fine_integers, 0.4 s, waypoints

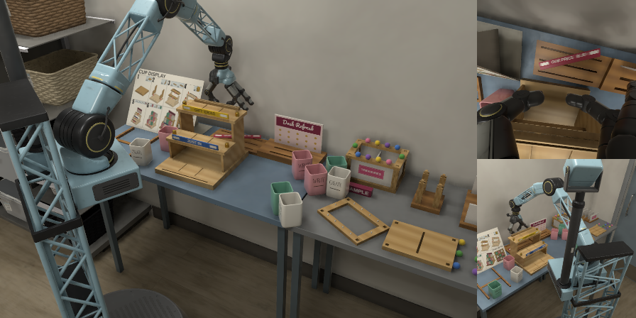R 737 356 200, -1 0 -100, 60 -80 0, 36, tips 0 -33 160, 30 124 157, 0 26 159, -30 121 160. Base. Camera -137 -1249 1020, 43 74 -52, 85 -52 -3
73749,35566,20016,-29820,-9874,155,3576,0,-3328,15975,3034,12444,15708,0,2578,15926,-3034,12092,16039,0,0,0

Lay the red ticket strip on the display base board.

74579,36108,13541,-30907,-5405,-14,3724,0,-3321,15789,3034,12484,15746,0,2778,16026,-3034,12518,15716,-2,3,2
